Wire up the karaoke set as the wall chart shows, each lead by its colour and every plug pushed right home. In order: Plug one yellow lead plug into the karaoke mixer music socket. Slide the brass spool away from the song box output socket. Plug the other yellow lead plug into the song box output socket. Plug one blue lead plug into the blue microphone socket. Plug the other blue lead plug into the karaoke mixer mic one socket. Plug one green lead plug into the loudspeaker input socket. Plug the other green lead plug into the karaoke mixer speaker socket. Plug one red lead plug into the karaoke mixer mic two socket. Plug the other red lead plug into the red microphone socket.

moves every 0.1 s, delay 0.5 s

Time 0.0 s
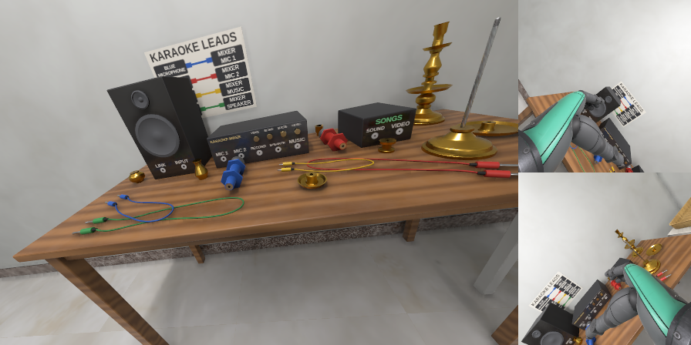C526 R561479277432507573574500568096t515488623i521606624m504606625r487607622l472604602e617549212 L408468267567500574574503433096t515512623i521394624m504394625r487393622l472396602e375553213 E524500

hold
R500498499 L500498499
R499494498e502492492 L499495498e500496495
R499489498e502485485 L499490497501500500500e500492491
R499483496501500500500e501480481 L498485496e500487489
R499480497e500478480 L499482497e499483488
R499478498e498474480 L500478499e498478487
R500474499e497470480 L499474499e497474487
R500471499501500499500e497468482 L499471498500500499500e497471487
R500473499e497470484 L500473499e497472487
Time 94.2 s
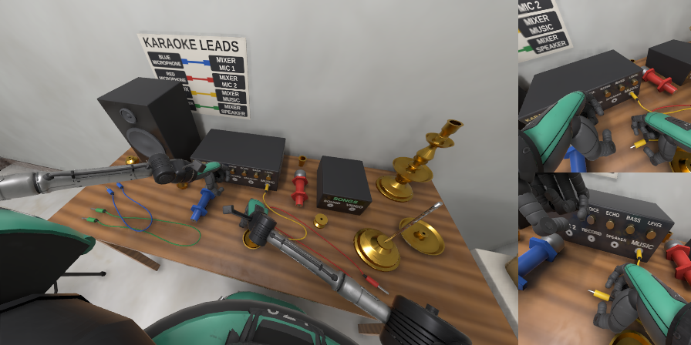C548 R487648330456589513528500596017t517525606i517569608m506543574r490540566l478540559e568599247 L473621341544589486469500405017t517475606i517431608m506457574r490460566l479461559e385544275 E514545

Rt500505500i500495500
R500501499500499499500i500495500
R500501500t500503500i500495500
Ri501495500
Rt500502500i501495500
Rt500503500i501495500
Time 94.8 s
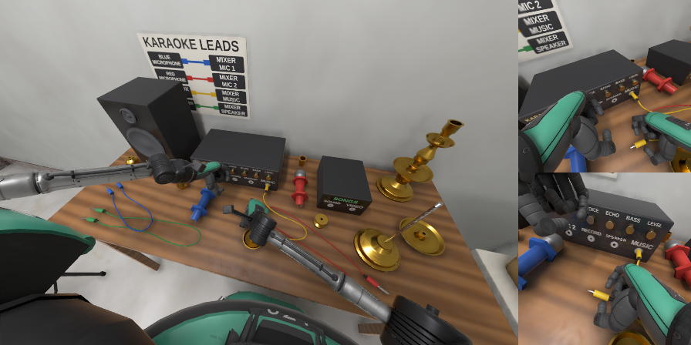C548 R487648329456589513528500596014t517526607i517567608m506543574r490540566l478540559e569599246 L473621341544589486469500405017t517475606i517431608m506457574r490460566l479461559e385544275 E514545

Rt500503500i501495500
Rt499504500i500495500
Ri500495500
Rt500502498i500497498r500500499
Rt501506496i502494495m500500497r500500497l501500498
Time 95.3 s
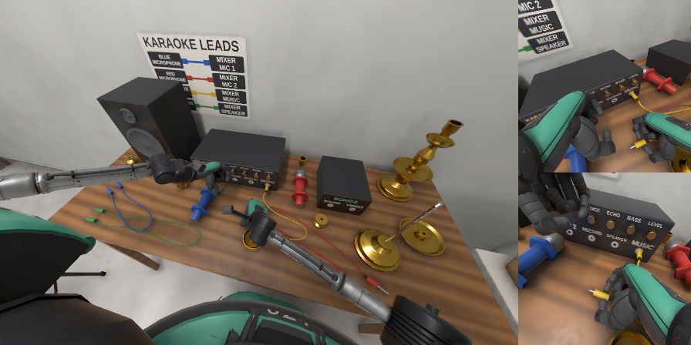C548 R487648329457589512527500596005t518531607i519559608m506543574r490540566l478540559e569599247 L473621341544589486469500405017t517475606i517431608m506457574r490460566l479461559e385544275 E514545

Rt501509495i502491494
Rt500507497i501493496m500500497r500500497l501500497
R500498500t500502499i500497498m500500497r500500497
R500490500500502500500m500500497l501500498 Lt500497499i500503499m500500499
R501479500499504501500m500500497r500500497l500500498 Lt500498500i500502500m500499500
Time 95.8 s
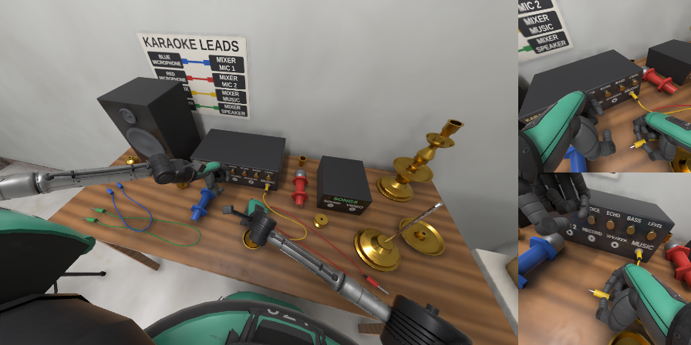C548 R487648329457589512527500596002t518533606i519556608m506543574r490540566l478540559e569599247 L473621341544589486469500405017t517475606i517431608m506457574r490460566l479461559e385544275 E514545

R504467499497506502500m500500497l500500498 Lt500497499i500503499m500500499
R510461497496510502500e504499502 Lt500500501i500500501m500500501
R519466495495514503500i501495498m500500497r500501497l500501498
R526476494494516504500t500503498i501495497l500501498 L502500499i500499500
R531484492493517504500t500504498i501494497m500501498 L510502497500502499500
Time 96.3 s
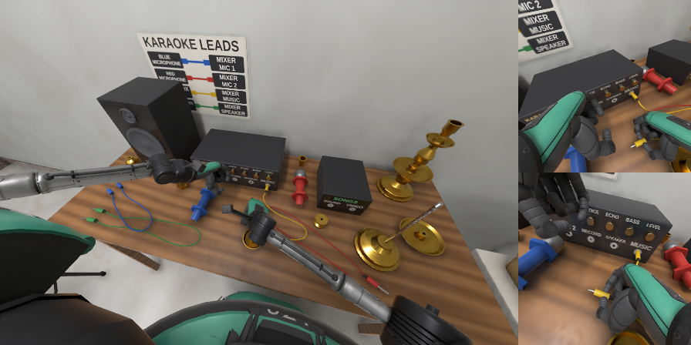C548 R487646329457589513529500596000t518534606i519556608m506543569r490540561l479540555e569599246 L473621341544589486469500405015t517474606i517432607m506457574r490460566l479461559e385544275 E514545

R532488491493518504500t500505497i501493496m500501498r500501499l500501498 L520504493499504499500
R533490492493518504500t501506497i502492496 L532507489499507498500
R533492492493518505500t501507496i502491495m500501499r500502499e508502488 L541509487499509498500
R534493492493518505500e508501488 L548512485499510497500
R534493492494518505500t501509496i501489495e507501488 L549513484499510497500
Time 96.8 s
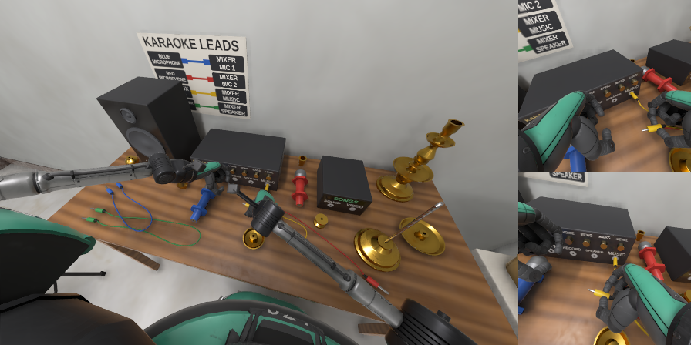C548 R497630327455588515551512585000t518534606i519556607m507544564r490541557l478541552e572600244 L475621340544589485468500405014t517473607i517432608m506457575r490460566l479461559e385545275 E514545

R533495491494518505500 L546514484499510497500
R533496491495518505500 L538515487499508498500
R533499491495518506500t503511494i495491494 L523515492499506498500
R533501491496518506500 L509514497
R533503491497518507500t504510495i496492495 L501509500
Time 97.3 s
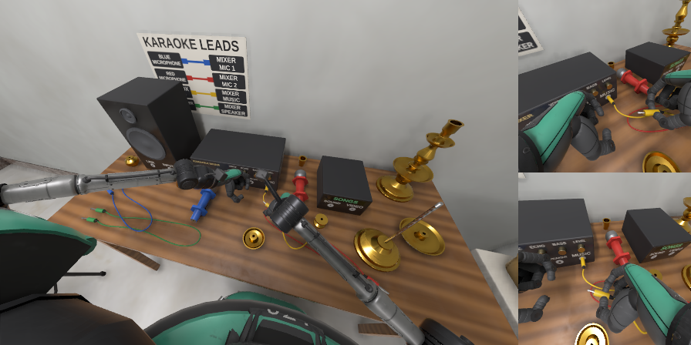C548 R514626323452586520573526563001t518534606i522556608m506545563r490543556l478542551e575601237 L495626333545586477454500411014t517473607i517432608m506457575r490460566l479461559e393554284 E514545

R533504491498518507500t503506497i500494497e508500480
R533506491499518507500t502505498i501495498e508500479 L500500500500500500500
R533507491499518507500i501495497e506500478
R533508491499518508500e504500477
R532508491499518508500t500505497e503499478
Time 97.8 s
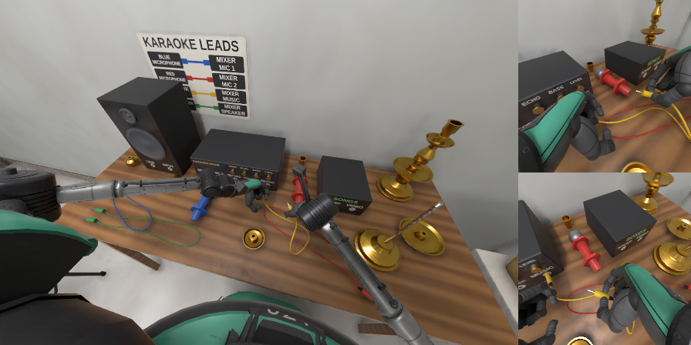C548 R531625319450582529585539535001t518534606i519555608m506545563r490543556l478542551e578602227 L506633329545585471446500416014t517473607i517432608m506457575r490460566l479461559e400561289 E514545

R532509491499518508500
R531510492499518507500
R528512495499517506500
R523514498500515506500
R514515502500510504500
